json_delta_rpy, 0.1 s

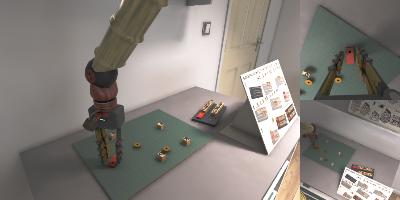R 698 71 44, 0 -1 -100, 91 40 0, 34. Base. Camera 307 345 445, 59 -70 -40, -77 -64 -1

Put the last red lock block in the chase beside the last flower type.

{"arm": {"position": {"x": 0.0, "y": 0.0, "z": -3.7}}}
